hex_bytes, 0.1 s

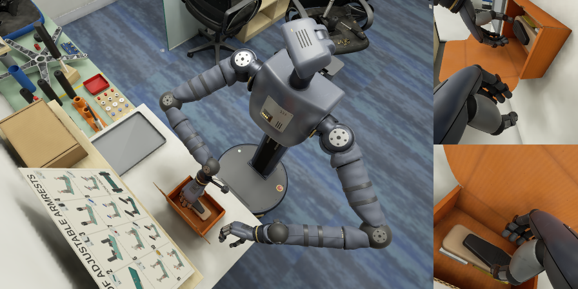R -14 1176 315, 0 100 0, -70 0 -71, 50, tips 15 14 125, 21 80 125, 4 80 125, -12 80 122, -27 82 109. L 129 1120 138, -49 74 -46, 71 4 -70, 23, tips 15 -28 124, 21 -66 125, 4 -66 126, -12 -67 122, -28 -70 110. Base. Camera 2015, 7 89 45, 100 -7 0

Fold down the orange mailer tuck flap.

81A8116FA7D97FB8007D78008008008017F38017FF7F28008007F1800800800800800800800800800800C14800800800800800800800800800800800800800800800800800800
